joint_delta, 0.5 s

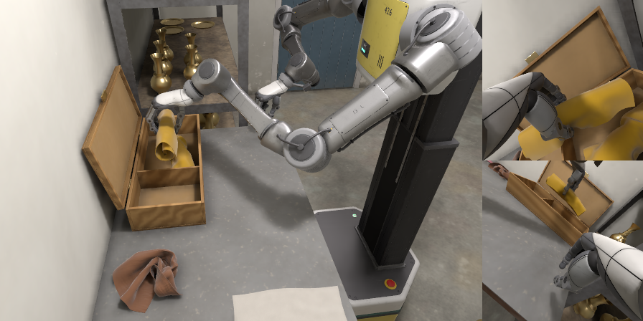R joints 34 62 -95 140 -20 -77 98, 410 -179 73, 17 3 -98, 97 17 18, 8, tips 16 33 134, 16 68 136, 7 47 80, -11 43 71. L joints 46 12 -45 86 -3 -76 58, 760 6 179, 29 0 -96, -96 0 -29, 39, tips 12 -12 134, 25 -66 136, 7 -67 136, -11 -67 132. Torso joints 789. Base. Camera 629 924 742, -9 -78 -61, -99 12 0

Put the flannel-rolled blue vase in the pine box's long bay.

R501500500502501499499499t500500500i500500500m500500500r500500500 L564458420338505589595485t503474497i498513496m499508497r500503499 T499 B500500500
